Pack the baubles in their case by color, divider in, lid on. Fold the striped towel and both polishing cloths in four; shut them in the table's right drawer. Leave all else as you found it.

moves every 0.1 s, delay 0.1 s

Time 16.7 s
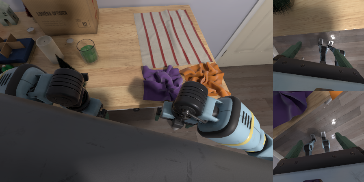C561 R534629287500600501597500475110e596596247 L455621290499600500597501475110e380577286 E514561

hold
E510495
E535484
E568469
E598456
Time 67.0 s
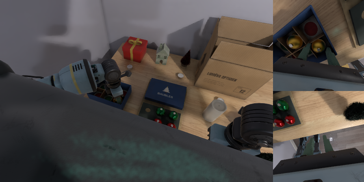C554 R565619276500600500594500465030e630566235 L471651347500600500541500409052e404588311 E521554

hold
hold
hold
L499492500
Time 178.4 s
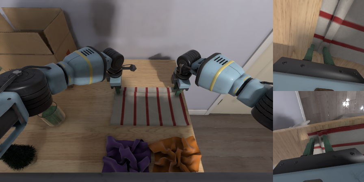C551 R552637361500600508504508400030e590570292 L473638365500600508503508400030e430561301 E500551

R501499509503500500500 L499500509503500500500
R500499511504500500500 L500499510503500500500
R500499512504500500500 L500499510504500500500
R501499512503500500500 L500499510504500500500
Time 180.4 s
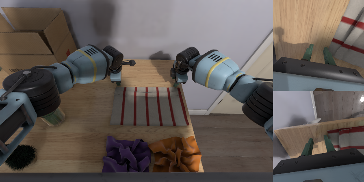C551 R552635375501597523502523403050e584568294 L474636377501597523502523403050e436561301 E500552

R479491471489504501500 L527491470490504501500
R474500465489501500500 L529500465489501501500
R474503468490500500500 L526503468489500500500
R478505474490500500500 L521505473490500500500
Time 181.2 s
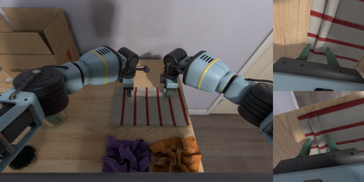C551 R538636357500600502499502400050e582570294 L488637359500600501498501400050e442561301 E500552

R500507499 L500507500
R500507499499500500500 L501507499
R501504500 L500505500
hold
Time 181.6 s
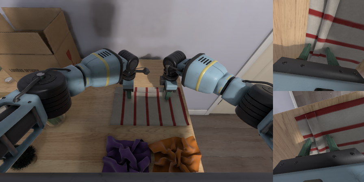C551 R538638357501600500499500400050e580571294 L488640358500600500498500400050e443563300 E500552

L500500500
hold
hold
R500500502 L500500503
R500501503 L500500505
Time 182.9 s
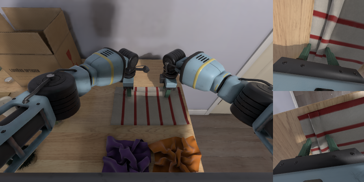C551 R538638361500600501498501400050e577570296 L488639362500600500498500400050e450563299 E500552

R500497503502500500500 L500496503
R500496503502500500500 L500496503502500500500
R500495503503500500500 L500495504503500500500
R500495503503500500500 L500495504503500500500
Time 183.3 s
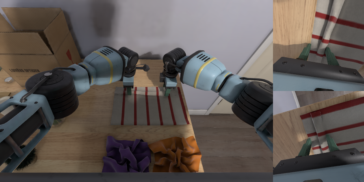C551 R538636362500600505498505400050e579569295 L488637364500600504498504400050e447562300 E500552

R500496504502500500500 L500496504502500500500
R500496505502500500500 L500496504502500500500
R500496505503500500500 L500496505503500500500
R500496506504500500500 L500496506504500500500
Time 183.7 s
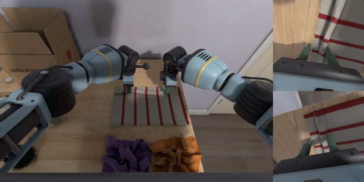C551 R538634364501600508498508400050e579568296 L488635366500600508498508400050e446561300 E500552

R500497507505500500500 L500497507505500500500
R500497508505500500500 L500497508505500500500
hold
hold
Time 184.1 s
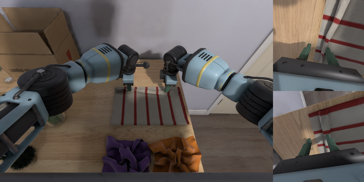C551 R538633367501599514498514401050e580568296 L488634368500599514498514401050e445560301 E500552

hold
hold
hold
hold
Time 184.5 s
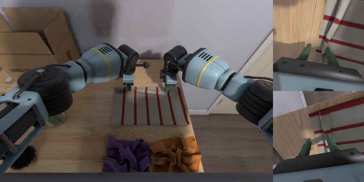C551 R538633367501599514498514401050e580568296 L488634368500599514498514401050e445560301 E500552

hold
hold
hold
R495500492496500500500
R490500485493500500500
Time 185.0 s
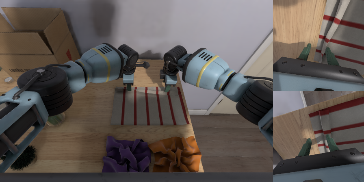C551 R538633365501599512498512401050e580568296 L488634368500599514498514401050e445560300 E500552

R488502485493500500500
R490505488494500500500
R492507491495500500500
R492508494496500500500
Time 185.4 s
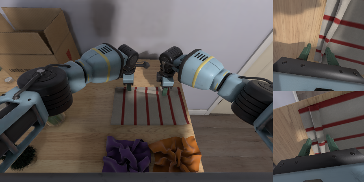C551 R533635360500600503498503400050e576569296 L488634368500599514498514401050e445560301 E500552

R494507497497500500500
R496506499
R497505500
R498505500
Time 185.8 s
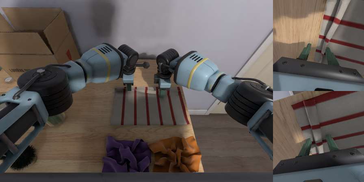C551 R531638359500600500498500400050e573570296 L488634368500599514498514401050e445560300 E500552

hold
hold
hold
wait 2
R500500502 L500500501
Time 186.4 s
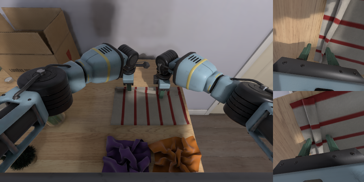C551 R531638359500600500498500400050e573570296 L488634368500599514498514401050e445560301 E500552

R500500504
R500500505 L501500501
R500500505 L500501501
R500500505 L500501502
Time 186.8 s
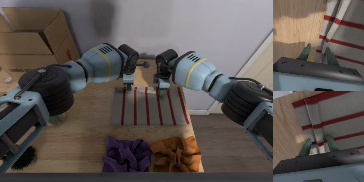C551 R531639361500600500498500400050e570570297 L488635369500599514498514401050e446560300 E500552

R500500505
R500500505 L500500502
R500500504 L500500502501500500500
R500499504 L500500502
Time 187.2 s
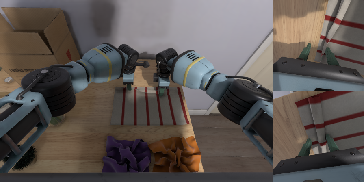C551 R531639363500600500498500400050e568569297 L489635370500599514498514401050e447561300 E500552

R500499504 L499501502502500500500
R500498504501500500500 L500501503
R500498503502500500500 L500501503502500500500
R500497503503500500500 L501500503502500500500
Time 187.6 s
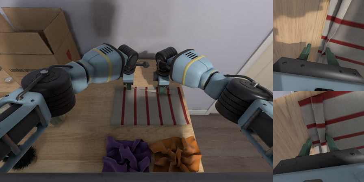C551 R531638365500600502498502400050e567568298 L489635371500599517498517401050e447561300 E500552

R500497504503500500500 L500500502503500500500
R500497505503500500500 L500501503
R500497505503500500500 L499501504502500500500e500497501
R500496505503500500500 L501501503502500500500e500497500
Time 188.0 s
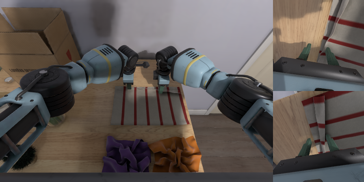C551 R531636367500600506499506400050e568568298 L489635372500598520498520402050e446560300 E500551

R501496505503500500500 L500500503503500500500
R500497506504500500500 L500500503
R500499506505500500500 L500501504502500500500
R500498507505500500500 L501501504503500500500
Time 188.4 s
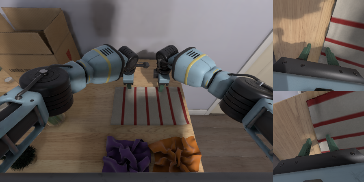C551 R531635369500599512498512401050e570568298 L489635374500597524498524403050e446560300 E500552

R500498507504500500500 L500501503
hold
R500500501 L501500501
hold
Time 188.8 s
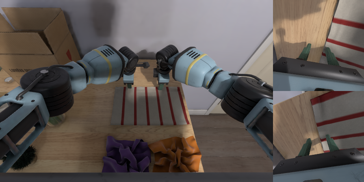C551 R531635371500599516498516401050e570567298 L489636374500597525498525403050e446561300 E500552

hold
R501495498499494499500 L493495489498494497500
R503490495497488499503 L487490478496488495503
R504487494496486499500 L484487474494487495500
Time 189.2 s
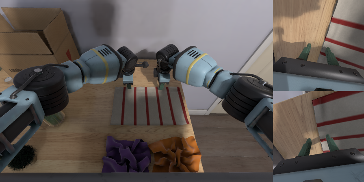C551 R531632370500599514507514401051e571566298 L486634370501597523507523403053e437559301 E500552

R503488494495487499500 L487488473494487494500
R503489494495487499500 L489489474494487494500e467491500
R502490494496486499500 L490490474493487495500
R502491495496486499500 L492491475493487495500
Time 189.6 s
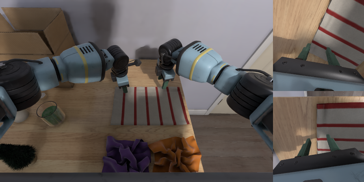C551 R533628367499600508528507404053e573564298 L481629359506599515528513405053e422556301 E500552

R502493495496487499500 L494493476493486494503
R501495495495487499503 L496495477493486494500
R501497496496486499500 L498497478494487495500
R500499497498486500500 L500499478498487496500
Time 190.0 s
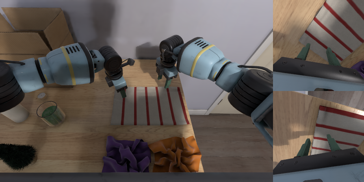C551 R533625365500600501547501412056e573562299 L479626349512599508547501412056e413556299 E500552

R500500496499487500500 L501500479501486497500
R499500496499488500500 L502500479502486498500
R498500497500487500500 L503500479502486498500
R497500498500487500500 L505501479503486497500e491500497
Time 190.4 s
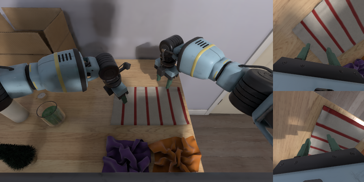C551 R533625364500600501564501423056e574562299 L480626339513598513565502424056e407557297 E500552

R497501498500488500500 L506501479503486497500
R497500497500488500500 L507500479502486498500
R497500497500487500500 L507500479502486498500
R496501498500487500500 L509500480503486498500
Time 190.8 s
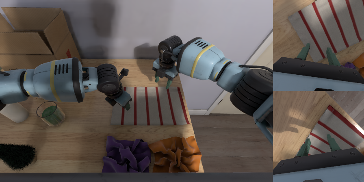C551 R531625363500600501577501437056e574562299 L483626330513597520580502440056e404558296 E500552

R494501498500487500500 L510501482503485498500
R494501498500487500500 L510501484502486498500
R495501498500487500500 L510501486502486498500
R494501498499488500500 L512501487503486498500
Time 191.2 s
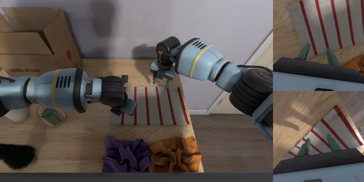C551 R529626362500600501588501453056e573562299 L487626323510596527591502459056e407562296 E500552

R493501499499488500500 L513501489503486498500e513506502
R493501500500487500500 L513501493503486498500e515505503
R492502500500487500500 L514502496503486498500
R489505500500488500500 L520504498502488498500
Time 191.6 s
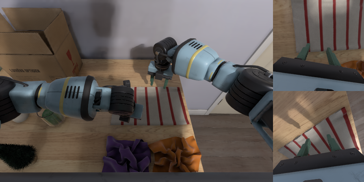C551 R526627361500600500596500471056e570562299 L493627319507594533598501479056e414565297 E500551

R483506500500489500500 L526505500502491499500
R478510500500488500500 L532510500501493500500
R476512500500488500500 L535512500501493500500e540510502
R479513500500489500500 L530512499502492500500e535508500
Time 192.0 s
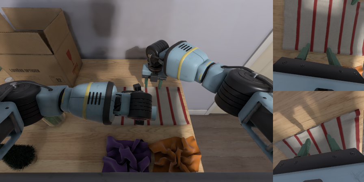C551 R517630362500600500599500489056e561563300 L506631319503593536600500492056e429570298 E500551

R485513500501490500500 L522512499502493500500
R493511500501494500500 L511510500501496499500
R498510500 L503509500
R499508500 L499508501500500500500
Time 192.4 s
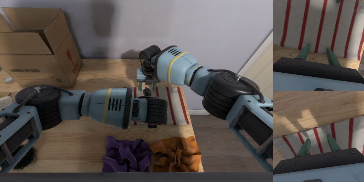C551 R513636362500600500600500498056e555565299 L512636319501593537600500499056e436573297 E500552

R500507500500500500500 L499508501
R500507500 L501507500
R500506500 L501506499
R500504500 L500504500
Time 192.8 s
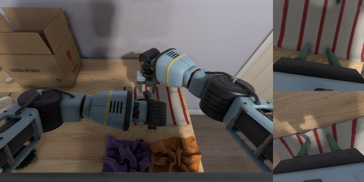C551 R513639362500600500600500498056e553566298 L512639319500593537600500499056e436575296 E500552

L499501500500500500497
R500500500500500500497 L500500500500500500496
hold
L500500500500500500503
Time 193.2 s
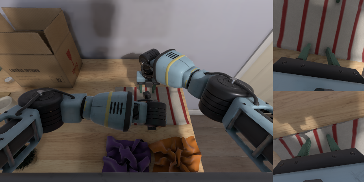C551 R513639362499600500600501498053e553566298 L512639319500593537600500498052e436575296 E500552

hold
hold
hold
R500501500500500500503 L500501500
R500502500 L500502500
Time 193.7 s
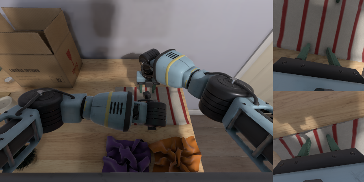C551 R513639362499600500600501498055e553566298 L512639319500593537600500499055e436575296 E500552

hold
R500502500500500500497
hold
hold
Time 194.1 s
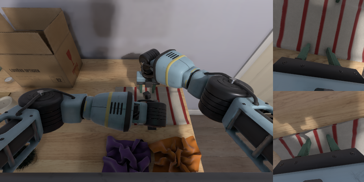C551 R513639362499600501600501498053e553566298 L512639320500593538600500498055e436575296 E500552

hold
hold
R500502500500500500496 L500502500500500500494
hold
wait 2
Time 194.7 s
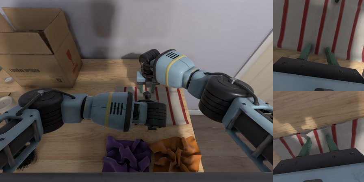C551 R513639362499600501600501498049e553566298 L512639320500593538600500498049e437575296 E500552

R500502500500500499495 L500502500500500500494
hold
hold
hold
R501502499499500500494 L500502500499500500495
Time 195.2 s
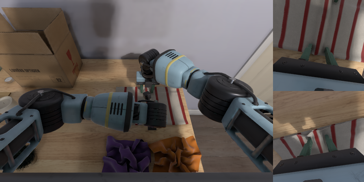C551 R513639362500600501600500499044e553566298 L512639320500592538600500499043e437575296 E500552

hold
hold
hold
R501502500500500500494 L500502500500500500494
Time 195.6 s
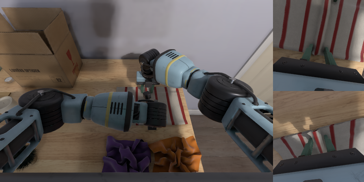C551 R513639362499600500600501499038e553566298 L512639319500593537600500499038e437575296 E500552

hold
hold
hold
R500502500500500500495 L500502500500500500494
hold
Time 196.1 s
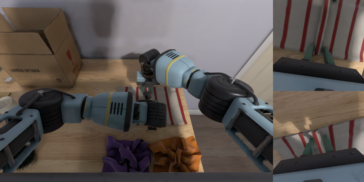C551 R513639362499600500600501499027e553566298 L512639320500593538600500499027e437575296 E500552

hold
hold
R501502500500500499494 L500502500499500500495
hold
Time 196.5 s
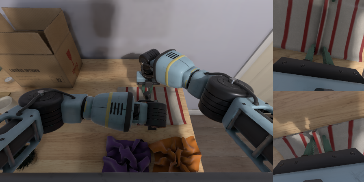C551 R513639362500600501600500499021e553566298 L512639320500593538600500498022e437575296 E500552

hold
hold
R500502500500500500495 L500502500500500500494
hold
hold
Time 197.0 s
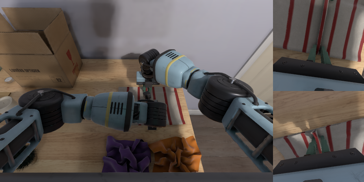C551 R513639362500600501600500499016e553566298 L512639320500593538600500499016e437575296 E500552

hold
R501502500499500500494 L500502500500500500494
hold
R501502500500501500500
hold
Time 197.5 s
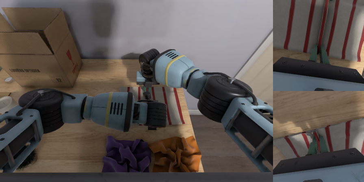C551 R513639362500600500600500499011e553566298 L512639320500593538600500499010e437575296 E500552

R501503500500500500497 L500502500500500500497
hold
hold
hold
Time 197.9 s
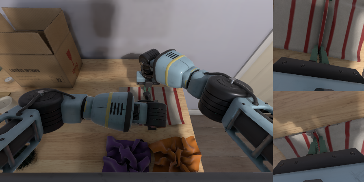C551 R513639362499600500600501499008e553566298 L512639320500592538600500499008e437575296 E500552

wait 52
R501498500 L500498500
R501494500 L500493500
R500489500 L500489500
R499487500 L500487500
R500486500 L500486500e499490504
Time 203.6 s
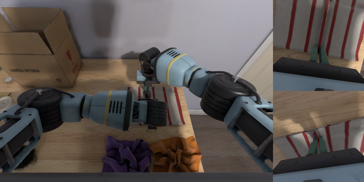C551 R513636362499600500600501499008e555564299 L512636319500593538600500498008e436573296 E500552

R501485500 L500485500
R500484500 L500484500
R500483500 L500483500
R500481500 L499481500
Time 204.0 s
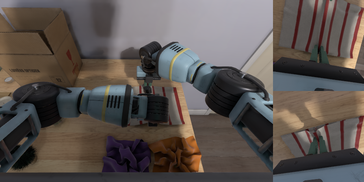C551 R513629362499600500600501499008e558561300 L512629319500592538600500499008e436569298 E500552

R500480500 L500480500
R500479499 L500479499
R500476499 L500477498e499487505
R500474499 L500474499e500485505
